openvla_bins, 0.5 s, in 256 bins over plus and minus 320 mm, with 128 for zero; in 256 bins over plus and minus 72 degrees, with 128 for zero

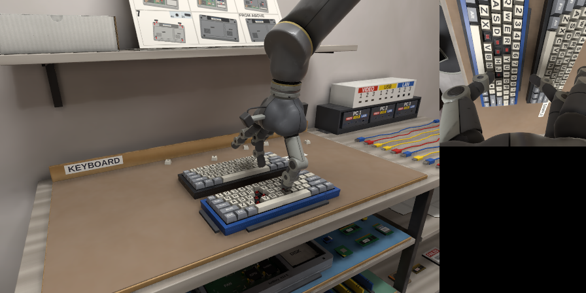R 124 52 647, -4 89 45, -46 -42 78, 72, tips 0 -50 175, 30 124 157, 0 46 176, -30 122 159. Base. Camera 352, -2 -94 -35

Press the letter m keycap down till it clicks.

128 130 129 128 128 128 117 128 128 128 128 128 128 128 128 128 128 128 128 128 128 128
